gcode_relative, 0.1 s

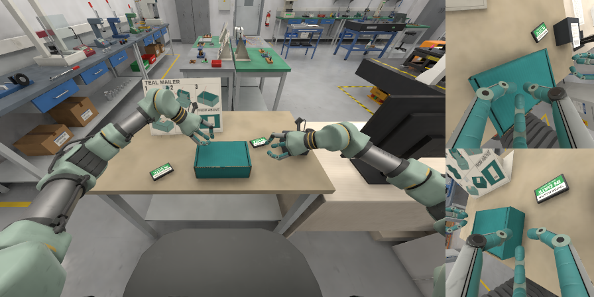R 561 -205 130, 48 59 -65, -31 -58 -75, 30, tips 0 -23 147, 20 12 146, -20 12 147. L 595 59 149, 15 -59 -80, 19 -78 60, 14, tips 0 15 147, 12 -7 146, -13 -7 147. Base. Head 0 45. Camera 108 -1 578, 70 0 -71, 0 -100 0

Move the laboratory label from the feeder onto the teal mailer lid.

T1 G91 G1 X-2.4 Y-14.3 Z-1.9 A-0.2 B-3.7 C1.7 S30.1
T2 G91 G1 X0.0 Y0.0 Z0.0 A0.0 B0.0 C0.0 S13.9
